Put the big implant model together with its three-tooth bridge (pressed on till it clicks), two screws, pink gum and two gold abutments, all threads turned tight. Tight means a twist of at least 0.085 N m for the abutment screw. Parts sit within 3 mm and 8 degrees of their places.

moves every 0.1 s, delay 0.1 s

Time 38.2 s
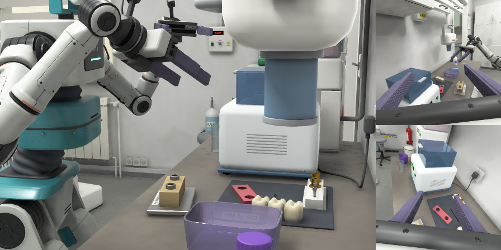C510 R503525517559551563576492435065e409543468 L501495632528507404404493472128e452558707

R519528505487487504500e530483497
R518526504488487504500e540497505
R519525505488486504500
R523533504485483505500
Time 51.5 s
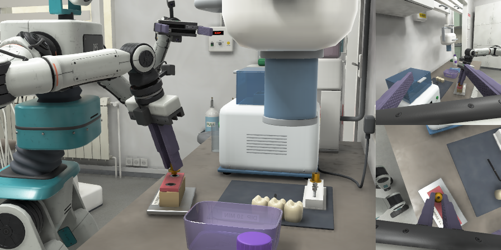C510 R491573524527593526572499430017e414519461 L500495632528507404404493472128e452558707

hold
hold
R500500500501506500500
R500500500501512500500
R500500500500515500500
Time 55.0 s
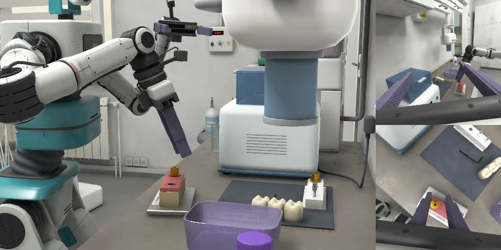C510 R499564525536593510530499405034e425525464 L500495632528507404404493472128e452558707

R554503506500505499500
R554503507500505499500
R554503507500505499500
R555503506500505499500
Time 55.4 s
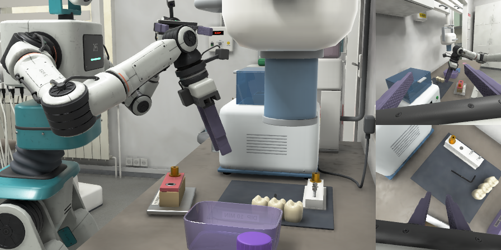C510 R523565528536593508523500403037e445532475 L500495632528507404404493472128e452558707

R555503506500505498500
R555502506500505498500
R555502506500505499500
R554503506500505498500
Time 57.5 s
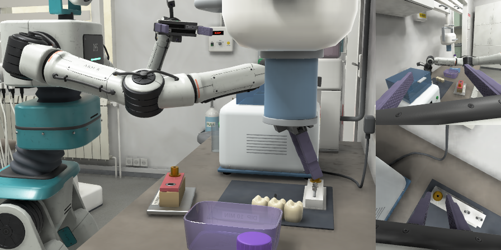C510 R574582534539592504510500401037e476529512 L500495632528507404404493472128e452558707

R501501500500500500500
hold
R500500500500500500474
hold
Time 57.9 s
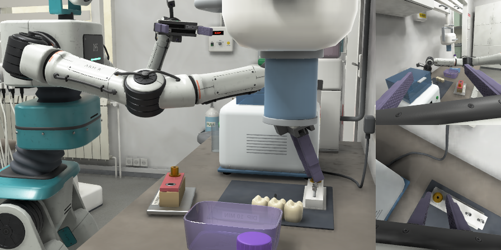C510 R575583534538592503509500400037e477529513 L500495632528507404404493472128e452558707

hold
hold
hold
hold
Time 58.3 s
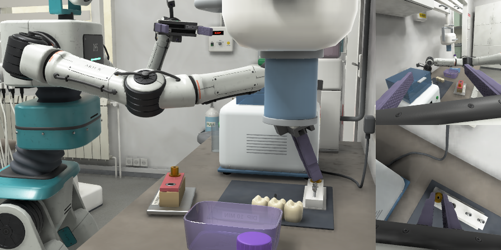C510 R575583534538592503509500400017e477529513 L500495632528507404404493472128e452558707

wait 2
R500492500
R499483499
R495471498
R488465496
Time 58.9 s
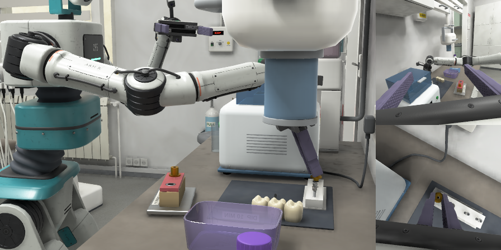C510 R575579534538592503509500400017e477528512 L500495632528507404404493472128e452558707

R473472491500502500500
R459485487500503500500
R453495485500503501500
R452499485501503502500e472514466
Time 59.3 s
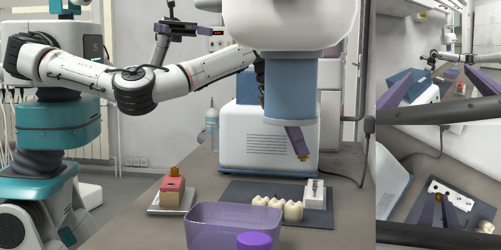C510 R564567531540592502507499400017e471528500 L500495632528507404404493472128e452558707

R451501485
R451501485500502501500
R451500485500503501500
R452501485500503501500
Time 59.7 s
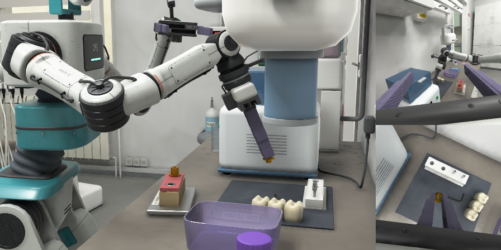C510 R542567524540592501503499400017e457532484 L500495632528507404404493472128e452558707

R452501485500503501500
R451501485500503501500
R451500485501503502500
R451500485501503502500
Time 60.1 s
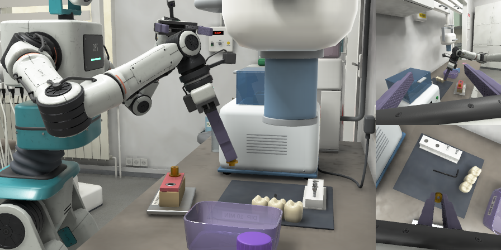C510 R521567517540592498499499400017e441532472 L500495632528507404404493472128e452558707

R452501485500503501500
R453501485500503501500
R459503487
R467506490501502501500
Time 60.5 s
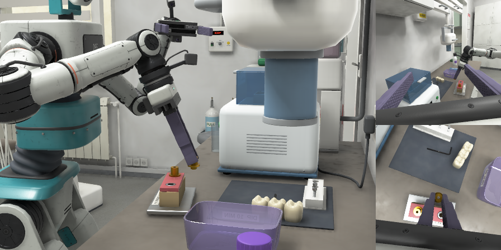C510 R500567510539592497494499400017e420522463 L500495632528507404404493472128e452558707

R479511494
R491515497
R498513499
R500507500
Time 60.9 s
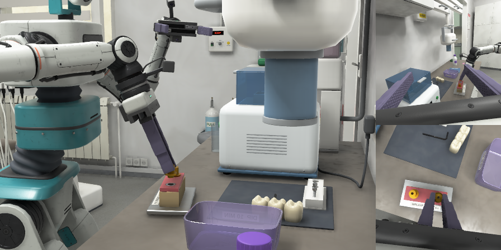C510 R490571507538592497492500400017e407512460 L500495632528507404404493472128e452558707

hold
hold
hold
R500500500499504500500
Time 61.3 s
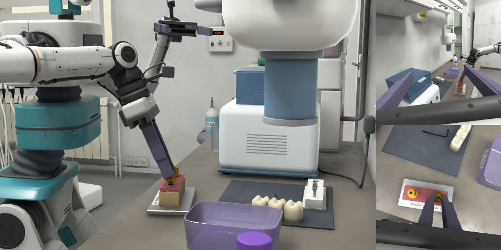C510 R490573507538592497492500400017e407512460 L500495632528507404404493472128e452558707

R500500500499508500500
R501501500499510501500
R501501500500511501500
R501500499500510500500
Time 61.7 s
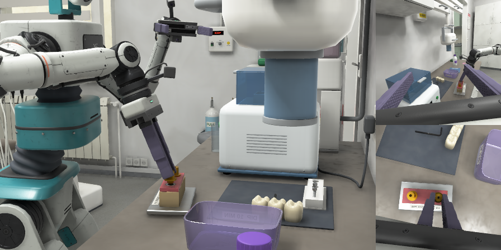C510 R490573507537593491480499402017e410516461 L500495632528507404404493472128e452558707

R500500500500507500500
R499500500500504500500
hold
R500500500
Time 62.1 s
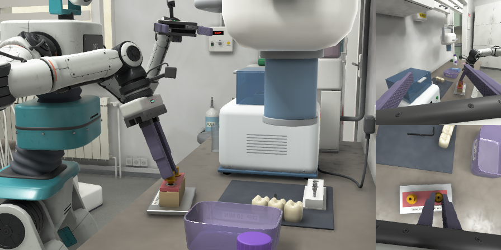C510 R490573507536593488471499404017e414519461 L500495632528507404404493472128e452558707

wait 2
R500501500
R500502500
R500504500
R500505500
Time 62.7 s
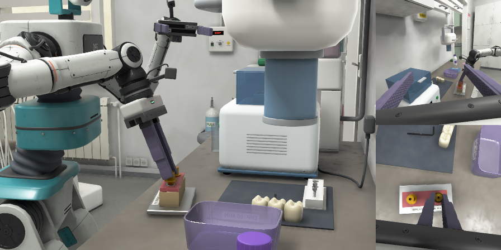C510 R490574507536593488471499404017e414520461 L500495632528507404404493472128e452558707

R500505500
R500504500
R500502500
hold
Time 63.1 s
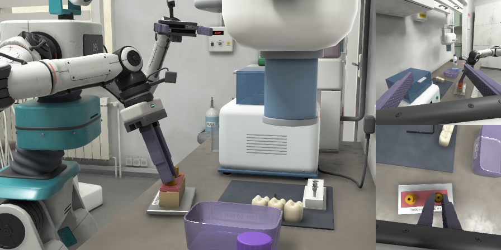C510 R490576507536593488471499404017e413520461 L500495632528507404404493472128e452558707

hold
R500501500500500500517
hold
hold
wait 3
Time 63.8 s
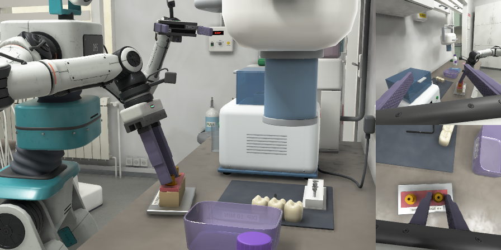C510 R490576507536593488471499404034e413520461 L500495632528507404404493472128e452558707

R500496500
R500488500
R506478500500500500493
R515470500
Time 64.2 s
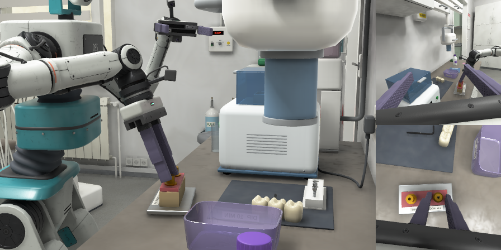C510 R490574507536593488471499404034e413519461 L500495632528507404404493472128e452558707

R528476499500499500500
R542491499
R551501500
R553504500
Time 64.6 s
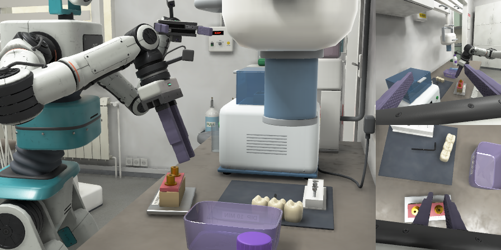C510 R502565507535593489472499404027e427527465 L500495632528507404404493472128e452558707

R552504499500499499500
R552504499
R553504499499499499500
R553504499
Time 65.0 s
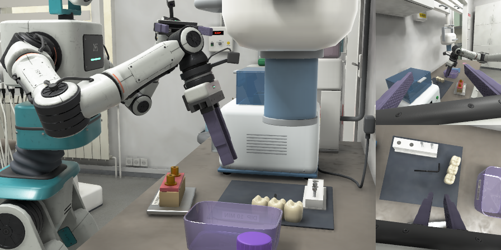C510 R525566507535593490473500404027e444532474 L500495632528507404404493472128e452558707

R553505498500499498500
R553505498
R550506498
R545507499499499499500
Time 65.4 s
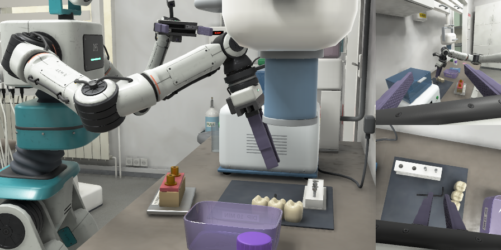C510 R548568507535593491475500403027e459532486 L500495632528507404404493472128e452558707

R535511498
R523516497
R513516496
R507511497
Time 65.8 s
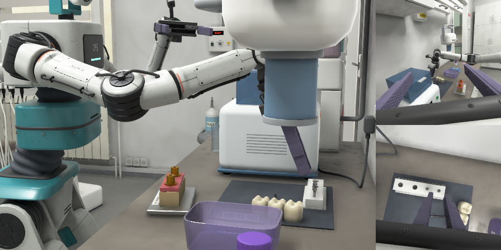C510 R563573507535593491476500403027e469529496 L500495632528507404404493472128e452558707

R503506499
R501502499
hold
hold
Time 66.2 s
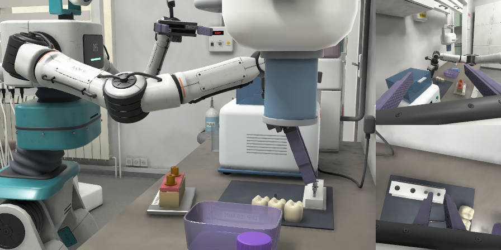C510 R565576506536593490475499403027e469530497 L500495632528507404404493472128e452558707

hold
R502506500
R504511499501500499500
R504512499
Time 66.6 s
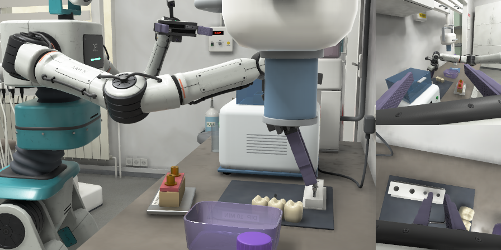C510 R566578506536593491475500403027e469530497 L500495632528507404404493472128e452558707

R503510499
R502506500
hold
hold
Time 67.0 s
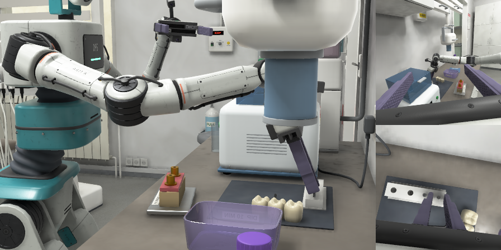C510 R567581506537593491475501403027e469531498 L500495632528507404404493472128e452558707

R500499500500500500473
hold
hold
hold
hold
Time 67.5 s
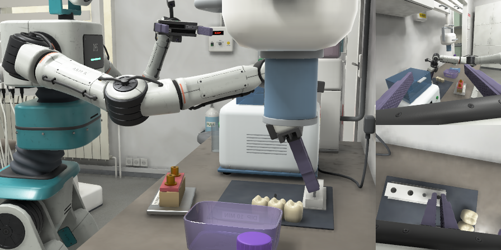C510 R567581506536593491475501403009e469531498 L500495632528507404404493472128e452558707

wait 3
R500493500
R500484500
R500474500
R498468500
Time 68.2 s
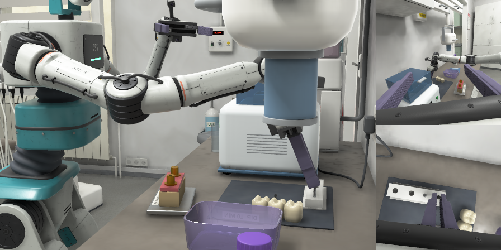C510 R567578506537593491475501403009e470530498 L500495632528507404404493472128e452558707

R487463503500498501500
R474464506500495501500
R461476510500492500500
R451491512500490501500
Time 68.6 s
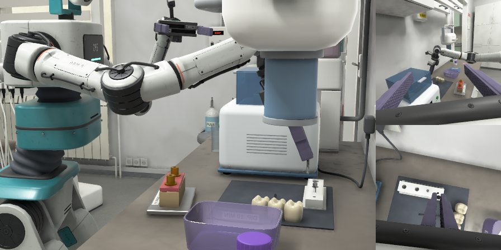C510 R561562507537593492479500402009e468525494 L500495632528507404404493472128e452558707

R447498513501490502500
R447499514501489502500
R447499514501489502500
R446499514501489502500
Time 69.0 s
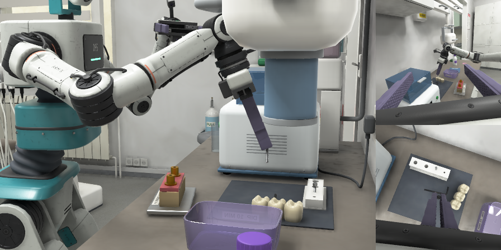C510 R539559512538593498494500400009e454529480 L500495632528507404404493472128e452558707

R446499513500489501500
R447499513500490501500
R447499514501490501500
R447499514501489501500
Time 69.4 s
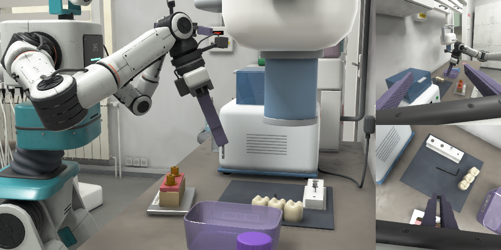C510 R516558518538593503510500401009e440528471 L500495632528507404404493472128e452558707

R451501513501490501500
R459504511500491501500
R473510508500494501500
R487516504
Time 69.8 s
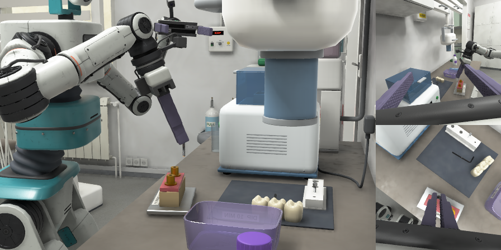C510 R495558523537592509525499403009e424523464 L500495632528507404404493472128e452558707

R495514501501499501500
R499508501
hold
hold
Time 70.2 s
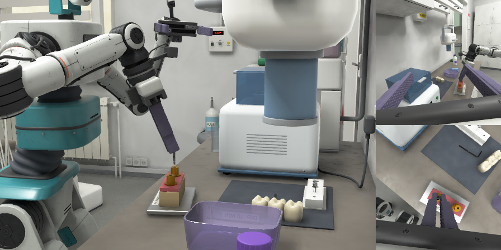C510 R491564524536593510527500404009e420522463 L500495632528507404404493472128e452558707

hold
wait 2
R501502499500500499500
R501504499
R499505500
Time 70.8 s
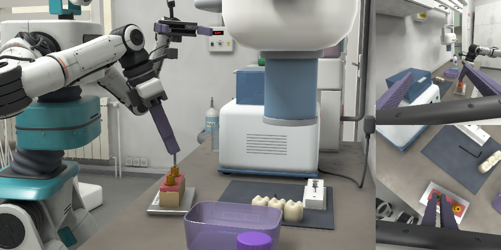C510 R491564524537592510527500404009e419522462 L500495632528507404404493472128e452558707

R499506500
R500506500
R500505500
R500505500
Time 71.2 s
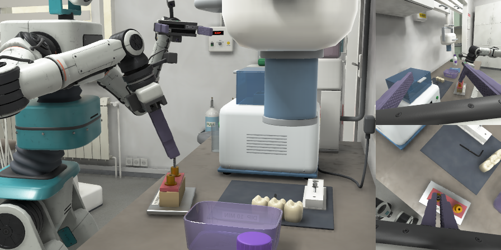C510 R491567524537592510527500404009e418522462 L500495632528507404404493472128e452558707

R500506500
R500506500
R500505500
R500505500
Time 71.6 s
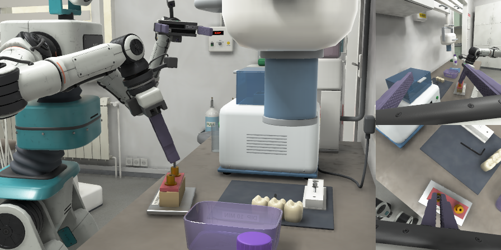C510 R491569524537592510527500404009e418522462 L500495632528507404404493472128e452558707

R500506500
R500505500
R500503500
R500501500
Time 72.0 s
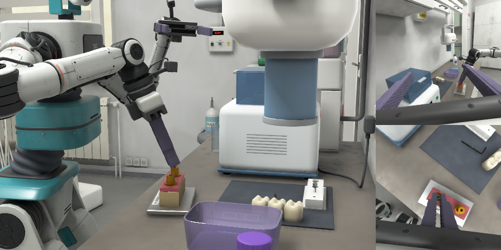C510 R491571524537592510527500404009e417523462 L500495632528507404404493472128e452558707

hold
hold
R500499500500500500515
hold
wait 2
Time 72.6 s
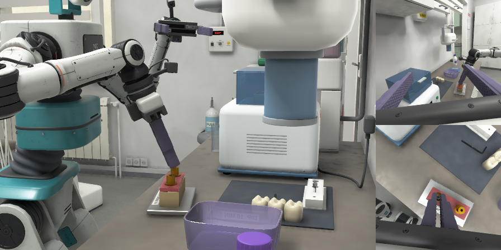C510 R491572524536593510527500404010e417523462 L500495632528507404404493472128e452558707

R500500500499498500500
R500500500495487500500
R500500500490474501500
R500500500485463501500
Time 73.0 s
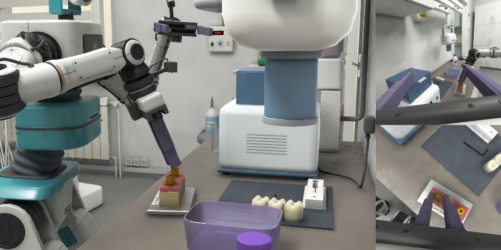C510 R491571524536593510535497406024e418523462 L500495632528507404404493472128e452558707

R500500500483455501500
R501500500484452501500
R501500500485452502500
R500500500485451502500
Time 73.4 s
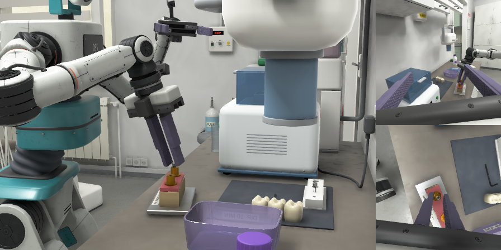C510 R491571524528596509584480449024e424526464 L500495632528507404404493472128e452558707

R500500500486451502500
R500500500488451503500
R500500500489451503500
R500500500490450503500
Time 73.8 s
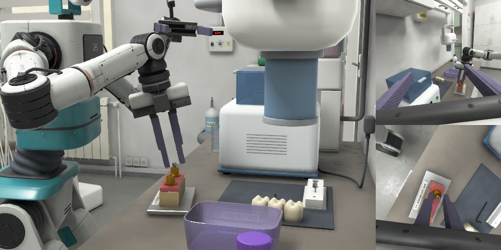C510 R491571524519598506595480525024e431528467 L500495632528507404404493472128e452558707

R500500500491450503500
R500500500492450504500
R500500501493450504500e513493504
R500500501494450504500
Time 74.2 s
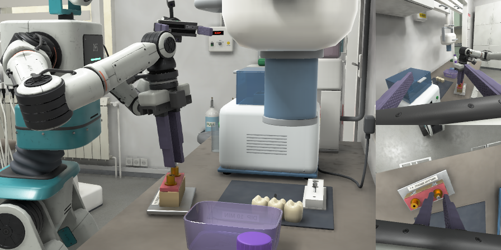C510 R491571524510599503551492586024e437528469 L500495632528507404404493472128e452558707

R500500500495451504500e510491503
R499500500497456504500e508488502
R500500499498465504500
R500500499499481502500
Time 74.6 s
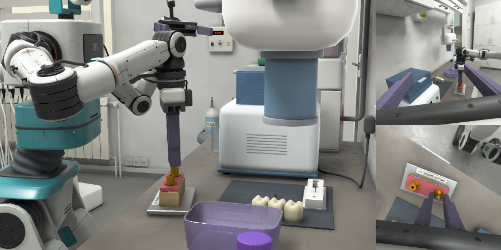C510 R491571524502600501481500598024e441524470 L500495632528507404404493472128e452558707

R500500500500494500500
R500500500500499500500
hold
R500500500500500500476
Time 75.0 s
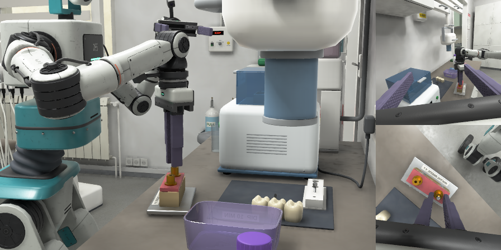C510 R491571524500600500464500593024e442524471 L500495632528507404404493472128e452558707

hold
hold
hold
hold
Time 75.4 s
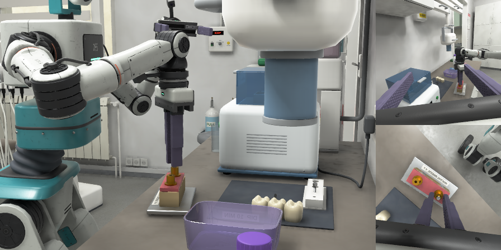C510 R491571524500600500463500593012e442524471 L500495632528507404404493472128e452558707

hold
R500500500500503500500
R500500500500516500500
R500500500500530500500
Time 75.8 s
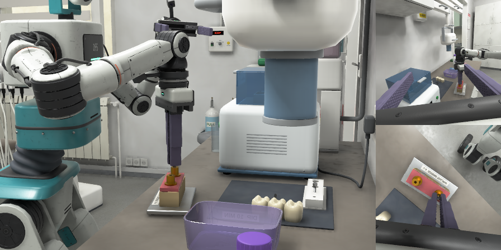C510 R491571524500600500469500595009e442524471 L500495632528507404404493472128e452558707

R500500500500542500500
R500500500500550500500
R500500500500553500500e500494499
R500500500500554500500
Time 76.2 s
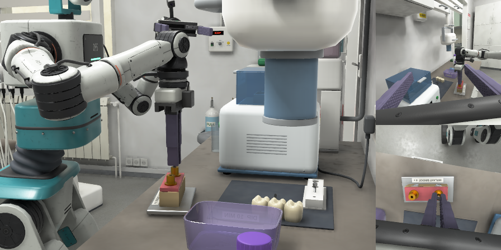C510 R491571524500600500535500594009e442524471 L500495632528507404404493472128e452558707

R500500500500554500500e500494499
R500500500500554500500
R500500500500554500500
R500500500500554500500
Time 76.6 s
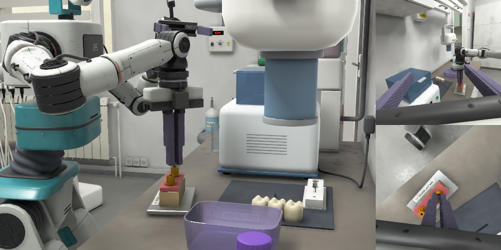C510 R491572524500600500593500538009e442522470 L500495632528507404404493472128e452558707

R500500500500554500500
R500500500500553500500
R500500500500553500500
R500500500500554500500
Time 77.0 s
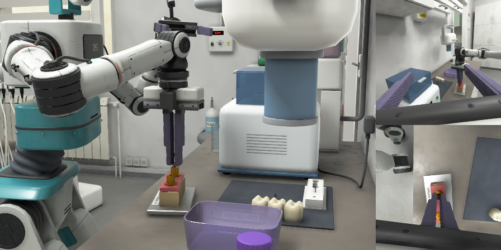C510 R491572524500600500591500458009e442523470 L500495632528507404404493472128e452558707

R500500500500554500500
R500500500500554500500
R500500500500554500500
R500500500500554500500
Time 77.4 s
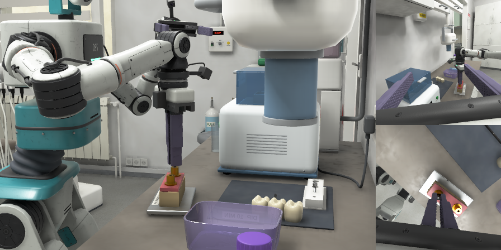C510 R491572524500600500530500405009e442523471 L500495632528507404404493472128e452558707

R500500500500554500500
R500500500500554500500e500498500
R500500500500553500500
R500500500500553500500
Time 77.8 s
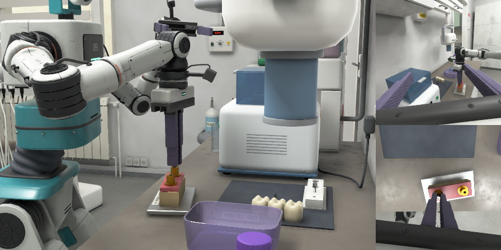C510 R491572524500600500450500413009e442524471 L500495632528507404404493472128e452558707

R500500500500554500500
R500500500500554500500
R500500500500554500500
R500500500500553500500
